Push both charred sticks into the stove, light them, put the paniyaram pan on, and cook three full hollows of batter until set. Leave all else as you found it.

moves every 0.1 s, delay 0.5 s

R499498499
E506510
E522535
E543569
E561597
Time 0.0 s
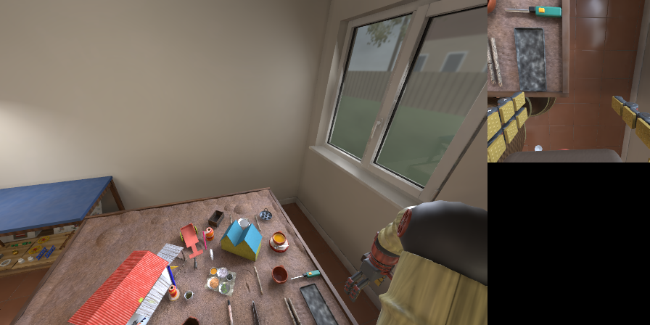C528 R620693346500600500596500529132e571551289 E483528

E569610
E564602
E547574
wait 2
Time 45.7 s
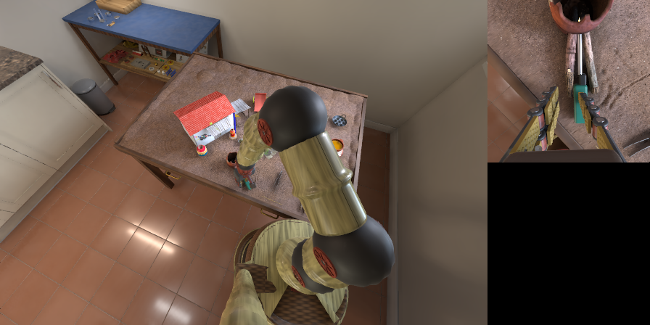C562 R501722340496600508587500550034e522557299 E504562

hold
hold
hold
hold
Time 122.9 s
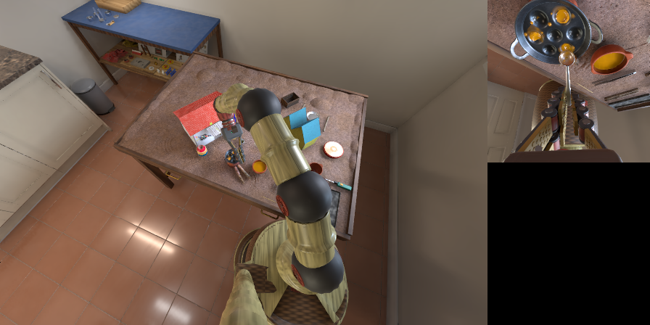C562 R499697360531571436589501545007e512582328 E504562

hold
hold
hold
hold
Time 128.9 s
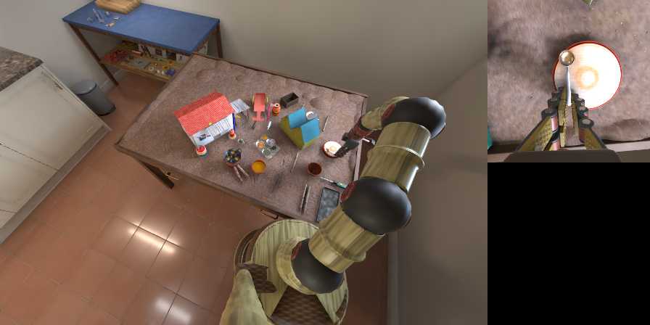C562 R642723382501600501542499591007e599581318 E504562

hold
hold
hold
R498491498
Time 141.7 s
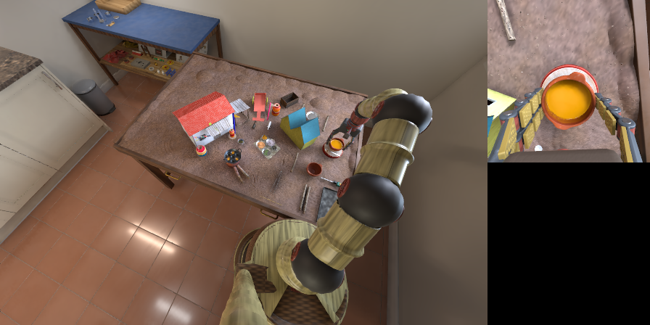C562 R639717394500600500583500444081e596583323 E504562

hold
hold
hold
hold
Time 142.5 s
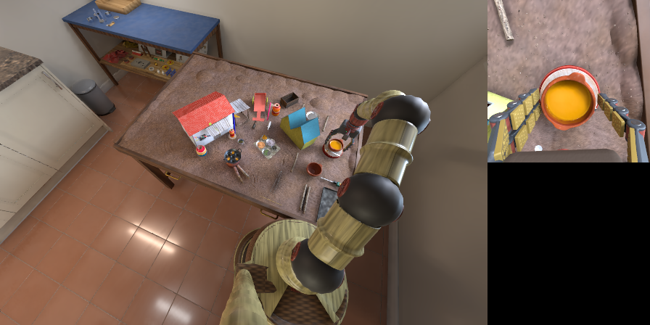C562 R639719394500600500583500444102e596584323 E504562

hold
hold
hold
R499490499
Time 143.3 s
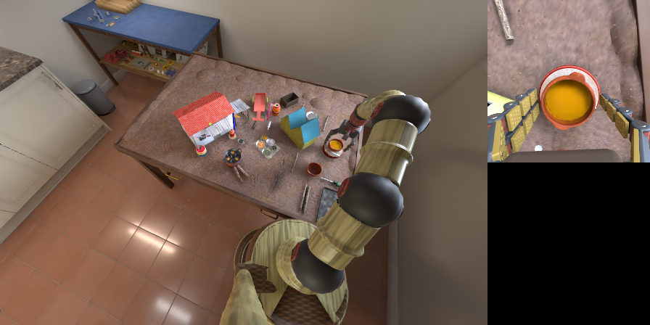C562 R639719394500600500583500444102e596584323 E504562

R488443478
R480457462499501500500
R473476449
R469490442
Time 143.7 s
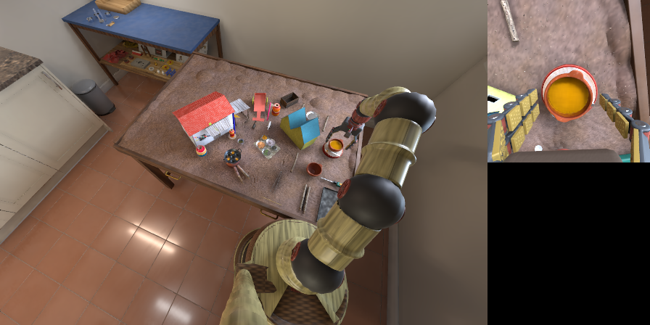C562 R638708394500600501583500444101e594575319 E504562

R468496440
R468499439
R468499440
R469498443
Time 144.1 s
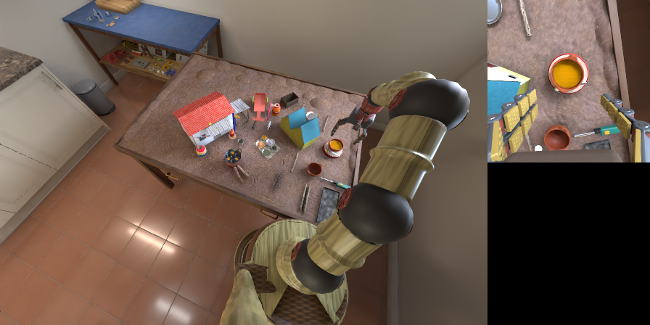C562 R633689383501600501583500444111e586558306 E504562

R472498448
R479499461
R486499475
R493499489
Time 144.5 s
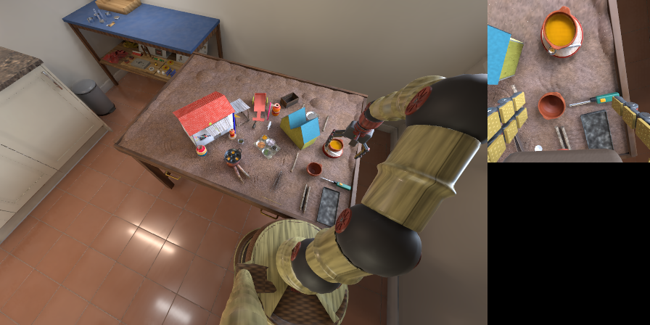C562 R620688359501600501582500443132e578547290 E504562

R498499496
R500499499
hold
hold
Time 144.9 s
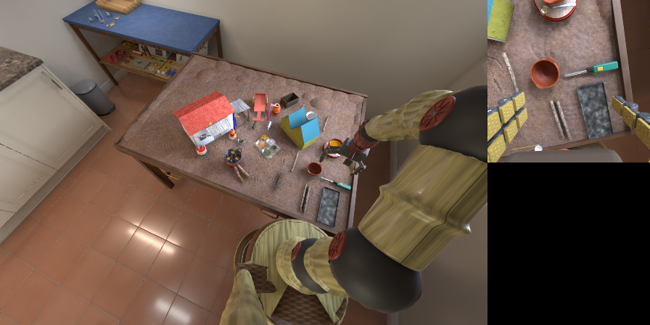C562 R610687341501600501583500444132e572541281 E504562

hold
hold
hold
hold
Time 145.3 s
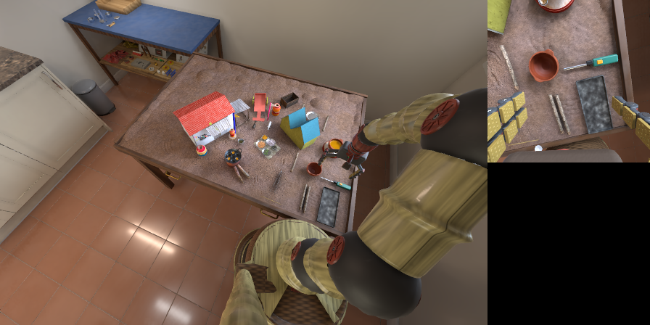C562 R609688339500600500583500444132e571541280 E504562

hold
hold
hold
hold
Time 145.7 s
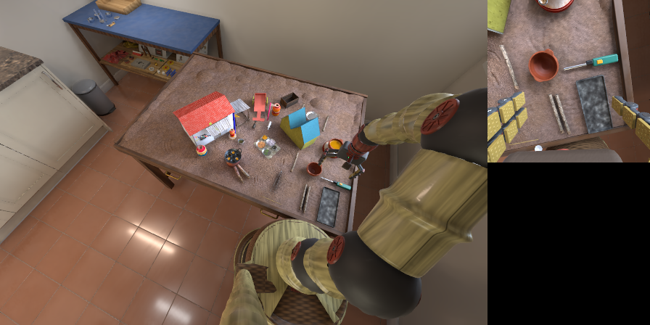C562 R609688339500600500582500443132e571541280 E504562

hold
hold
hold
hold
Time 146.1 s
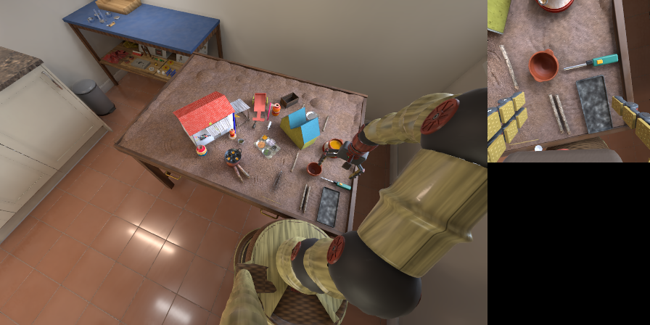C562 R609688339500600500582500443132e571541280 E504562

hold
hold
hold
hold
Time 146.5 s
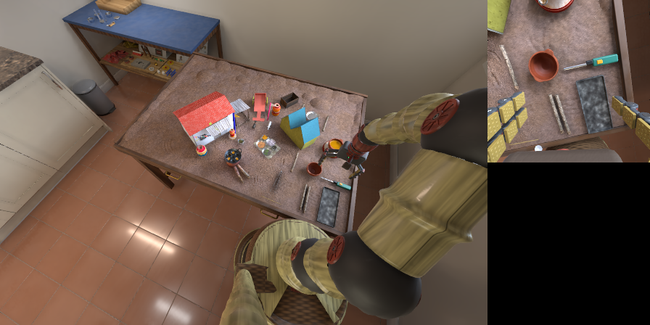C562 R609688339500600500583500443132e571541280 E504562

hold
hold
hold
hold
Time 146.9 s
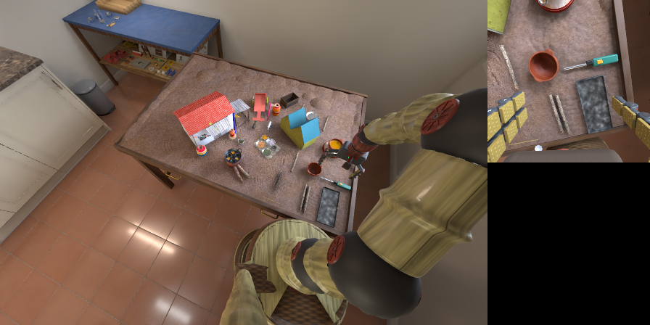C562 R609688339500600500582500443132e571541280 E504562

hold
hold
hold
hold
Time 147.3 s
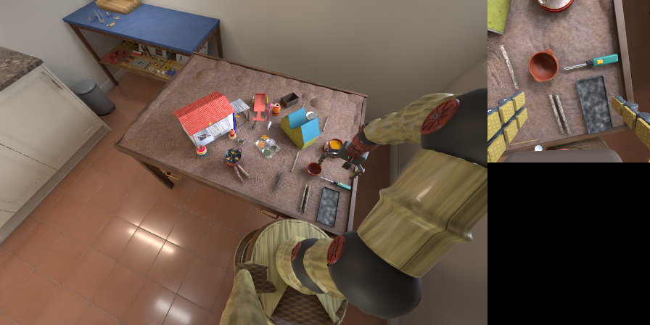C562 R609688339500600500582500443132e571541280 E504562

hold
hold
hold
hold
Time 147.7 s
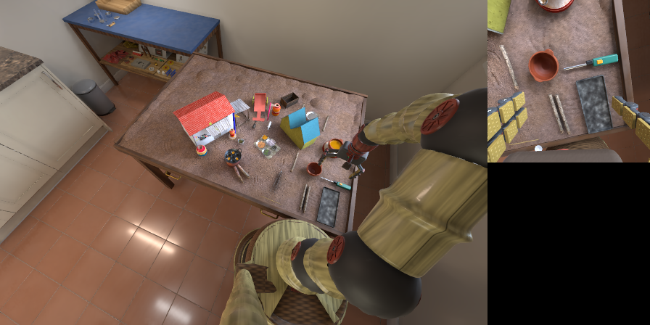C562 R609688339500600500582500443132e571541280 E504562

hold
hold
hold
hold
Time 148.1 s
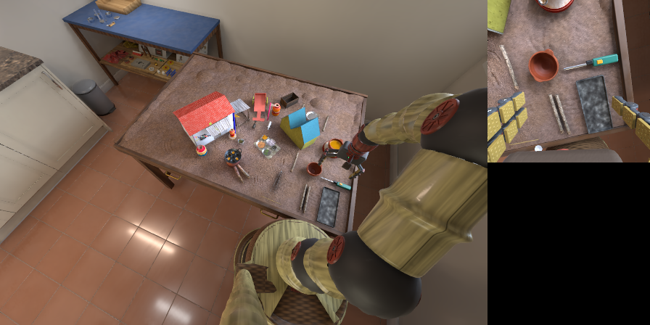C562 R609688339500600500583500443132e571541280 E504562

hold
hold
hold
hold
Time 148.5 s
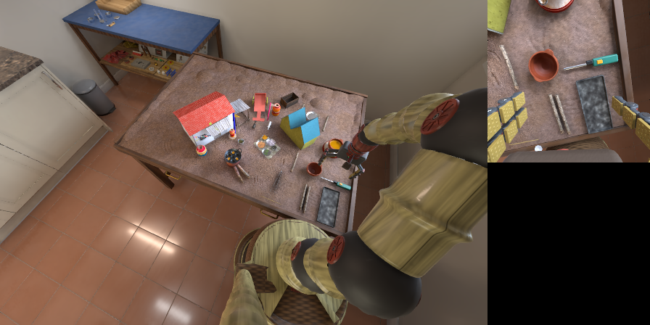C562 R609688339500600500583500443132e571541280 E504562

hold
hold
hold
hold
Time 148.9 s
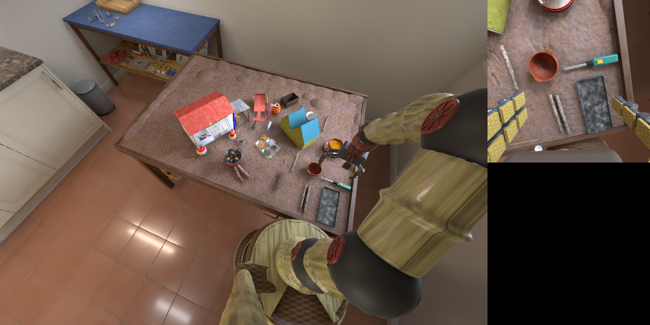C562 R609688339500600500582500443132e571541280 E504562

hold
hold
hold
hold
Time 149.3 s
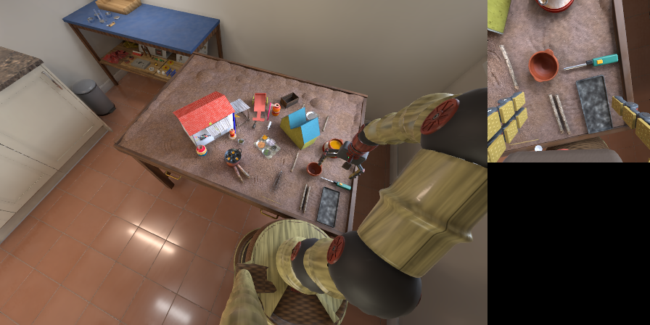C562 R609688339500600500583500443132e571541280 E504562

hold
hold
hold
hold
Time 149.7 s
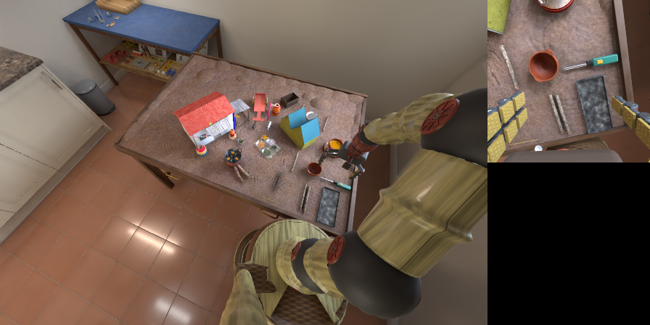C562 R609688339500600500582500443132e571541280 E504562

hold
hold
hold
hold
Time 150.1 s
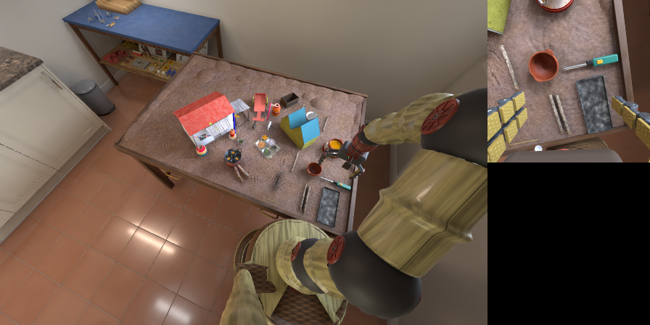C562 R609688339500600500582500443132e571541280 E504562

hold
hold
hold
hold
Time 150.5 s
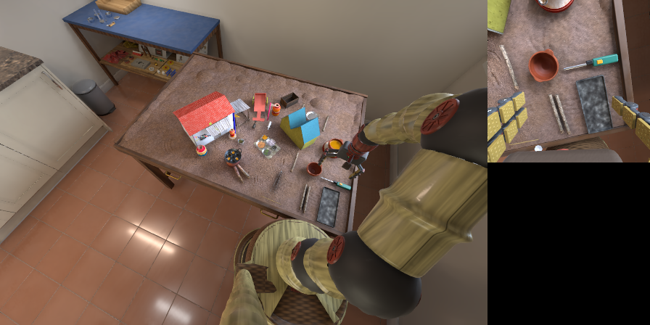C562 R609688339500600500582500443132e571541280 E504562

hold
hold
hold
hold
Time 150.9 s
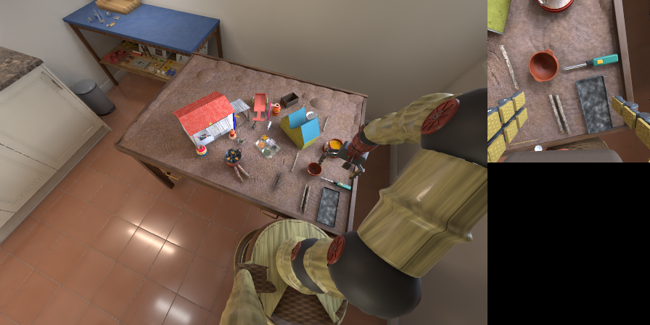C562 R609688339500600500582500443132e571541280 E504562

hold
hold
hold
hold
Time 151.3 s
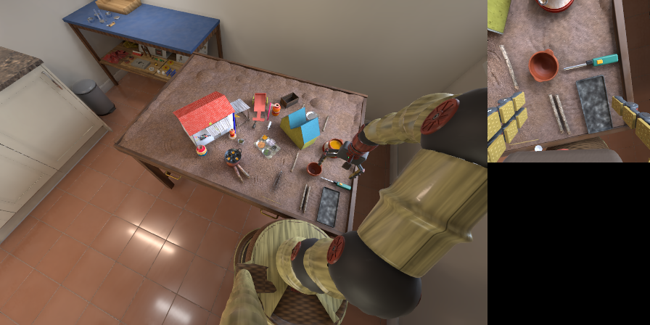C562 R609688339500600500582500443132e571541280 E504562

hold
hold
hold
hold
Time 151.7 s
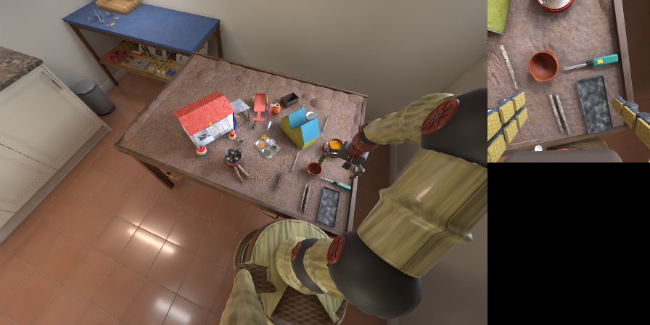C562 R609688339500600500582500443132e571541280 E504562

hold
hold
hold
hold
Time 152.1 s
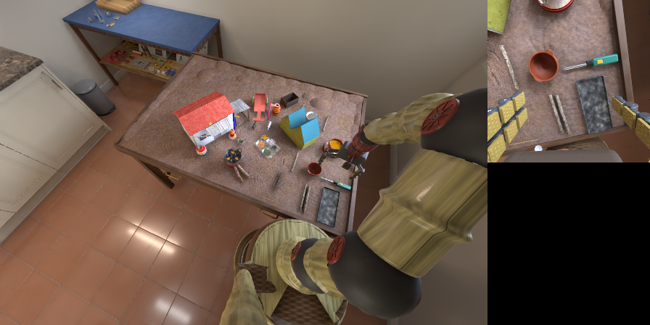C562 R609688339500600500582500443132e571541280 E504562

hold
hold
hold
hold
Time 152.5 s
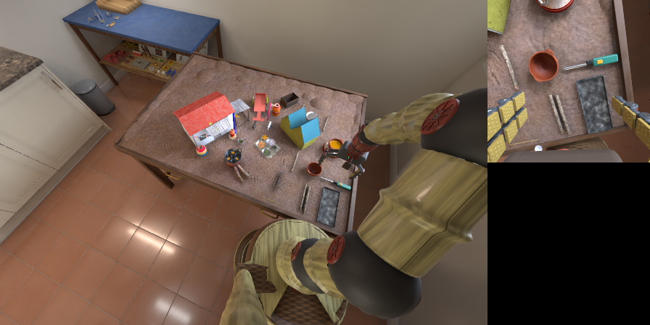C562 R609688339500600500582500443132e571541280 E504562

hold
hold
hold
hold
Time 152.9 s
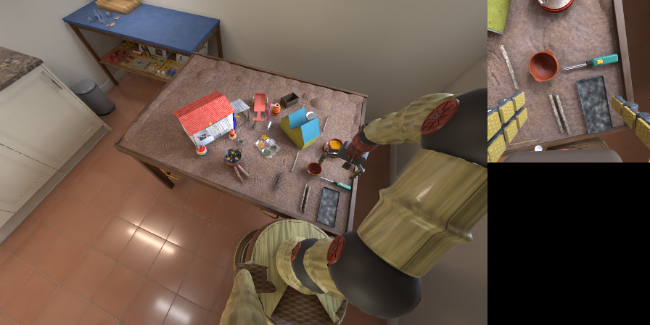C562 R609688339500600500582500443132e571541280 E504562

hold
hold
hold
hold
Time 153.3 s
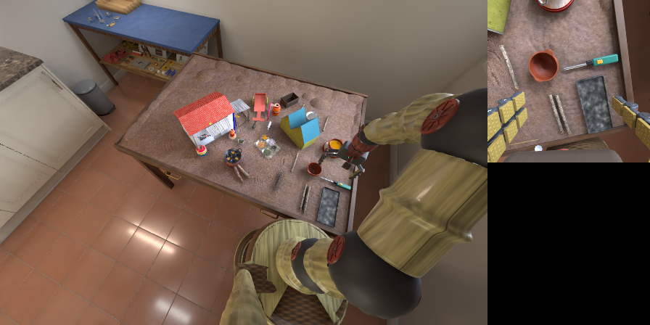C562 R609688339500600500582500443132e571541280 E504562

hold
hold
hold
hold
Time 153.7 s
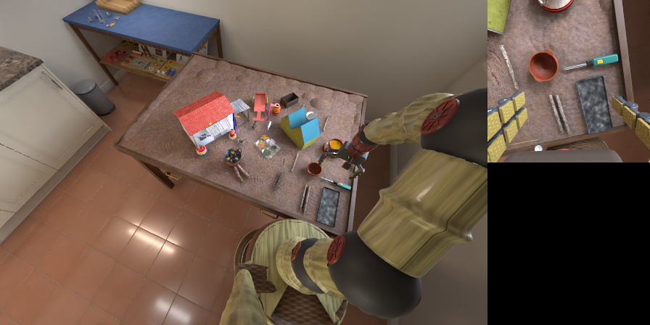C562 R609688339500600500582500443132e571541280 E504562

hold
hold
hold
hold
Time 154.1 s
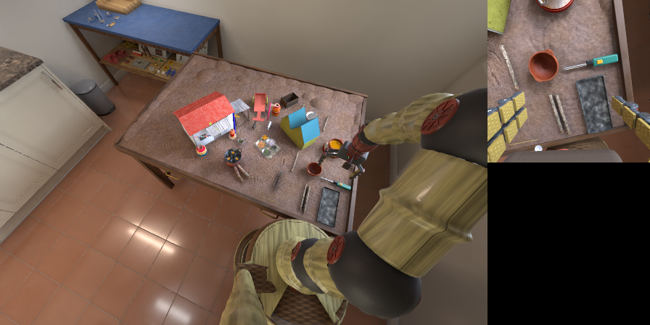C562 R609688339500600500582500443132e571541280 E504562

hold
hold
hold
hold
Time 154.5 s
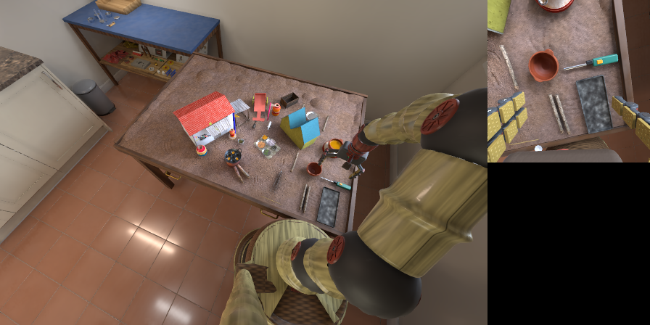C562 R609688339500600500582500443132e571541280 E504562

hold
hold
hold
hold
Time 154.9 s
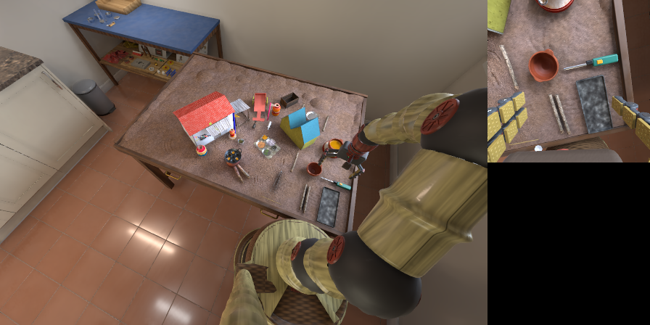C562 R609688339500600500582500443132e571541280 E504562

hold
hold
hold
hold
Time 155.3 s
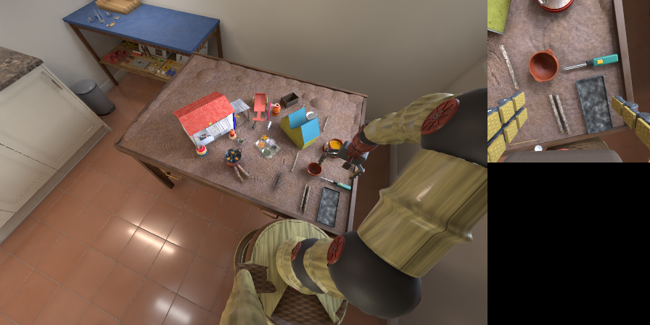C562 R609688339500600500582500443132e571541280 E504562

hold
hold
hold
hold
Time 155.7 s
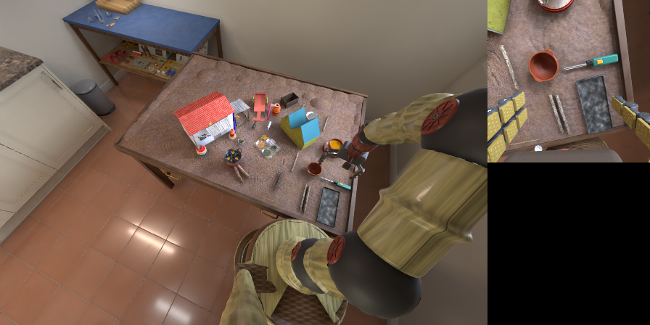C562 R609688339500600500582500443132e571541280 E504562

hold
hold
hold
hold
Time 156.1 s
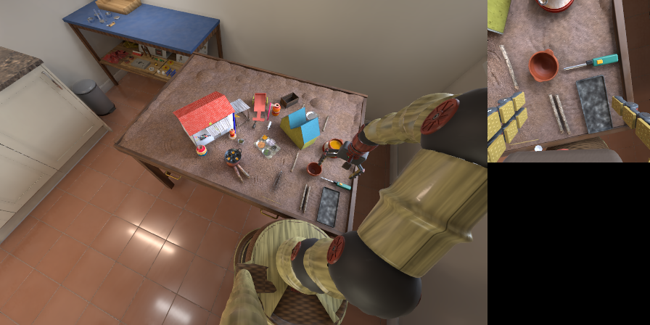C562 R609688339500600500582500443132e571541280 E504562

hold
hold
hold
hold
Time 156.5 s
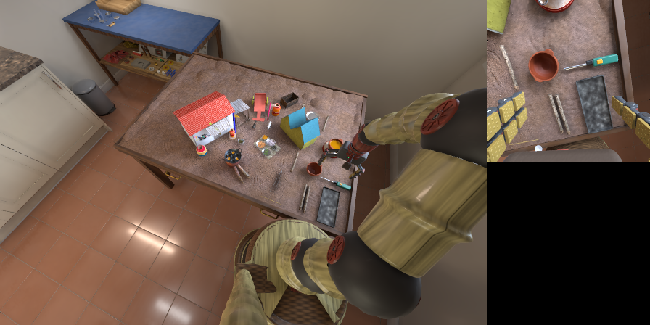C562 R609688339500600500582500443132e571541280 E504562

hold
hold
hold
hold
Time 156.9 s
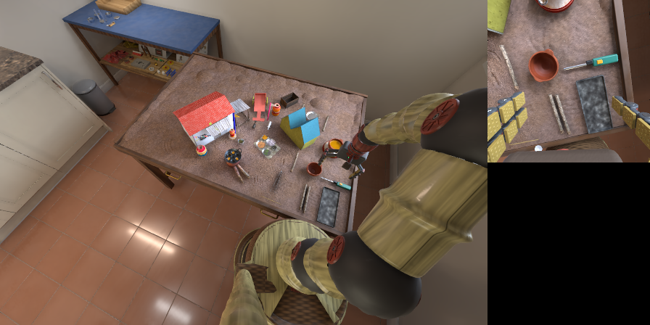C562 R609688339500600500582500443132e571541280 E504562

hold
hold
hold
hold
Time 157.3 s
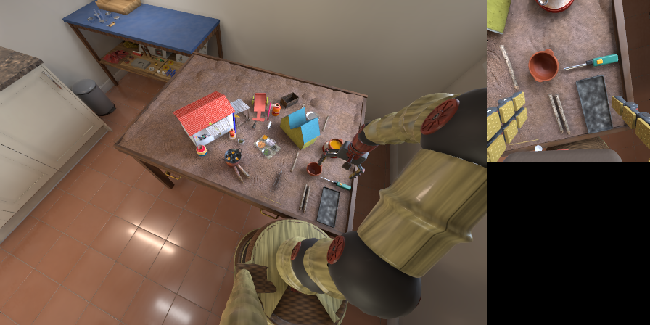C562 R609688339500600500582500443132e571541280 E504562

hold
hold
hold
hold
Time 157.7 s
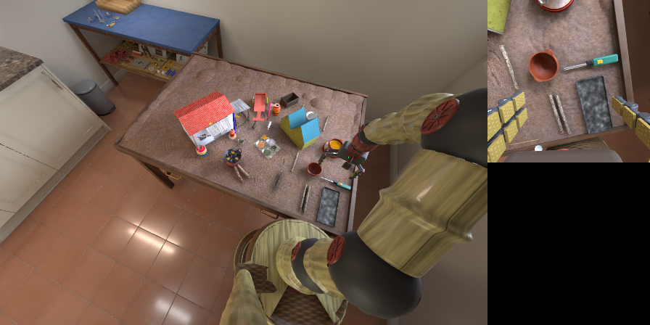C562 R609688339500600500582500443132e571541280 E504562

hold
hold
hold
hold
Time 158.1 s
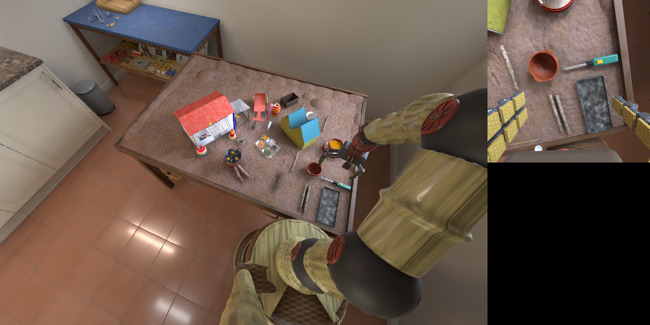C562 R609688339500600500582500443132e571541280 E504562

hold
hold
hold
hold
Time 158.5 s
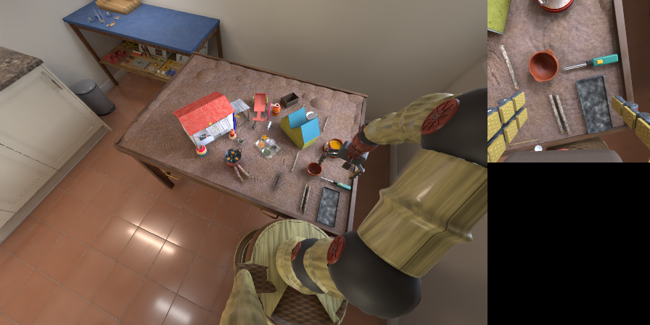C562 R609688339500600500583500443132e571541280 E504562

hold
hold
hold
hold
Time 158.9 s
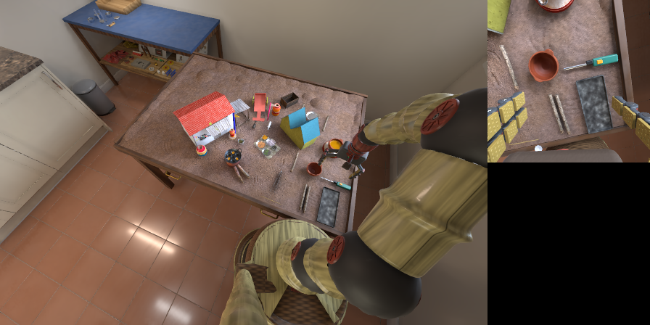C562 R609688339500600500582500443132e571541280 E504562

hold
hold
hold
hold
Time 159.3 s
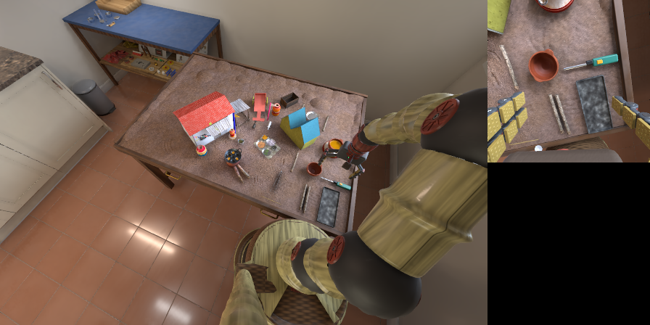C562 R609688339500600500583500443132e571541280 E504562

hold
hold
hold
hold
